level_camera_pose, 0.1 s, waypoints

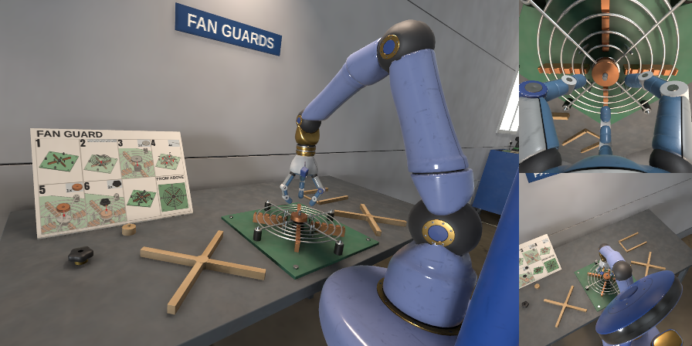R 163 286 809, 5 100 0, -77 4 63, 62, tips 0 -39 141, 34 20 141, -34 20 141. Base. Camera 395, 3 25 97, 99 -10 0
R541571452505600500423504563062t500500500i500500500m500500500 B500500500

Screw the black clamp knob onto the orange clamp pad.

B500517500
